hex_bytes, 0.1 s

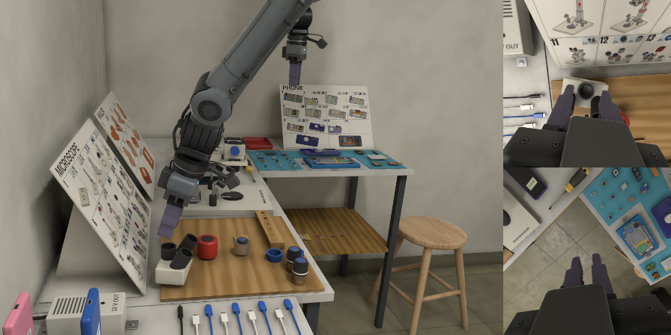R 153 179 1523, 0 100 0, 34 0 94, 17. L -147 392 815, -31 95 1, 5 0 100, 40. Base. Camera 515, 2 31 95, 100 -5 0

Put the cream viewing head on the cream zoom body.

800800800800800800D067EF80183280080080091E800800800
